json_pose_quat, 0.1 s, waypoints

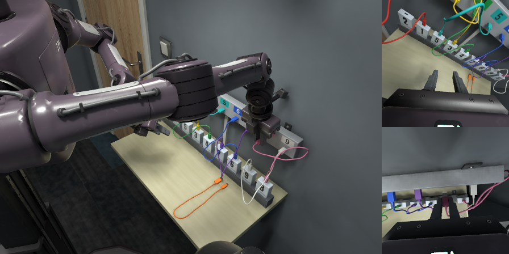R 650 41 216, 22 11 -97, 45 -89 0, 15. L 350 203 166, 63 23 -75, 66 -67 34, 36. Base. Camera 300 -542 796, 16 76 -63, 98 -20 0
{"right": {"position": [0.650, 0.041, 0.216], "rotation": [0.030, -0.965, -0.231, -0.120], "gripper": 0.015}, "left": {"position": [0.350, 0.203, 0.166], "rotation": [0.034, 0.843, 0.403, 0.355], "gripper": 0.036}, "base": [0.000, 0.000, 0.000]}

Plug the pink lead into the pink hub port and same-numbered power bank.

{"right": {"position": [0.652, 0.042, 0.216], "gripper": 0.000}, "left": {"position": [0.350, 0.204, 0.166], "rotation": [0.034, 0.844, 0.402, 0.354]}, "base": [0.000, 0.000, -0.001]}
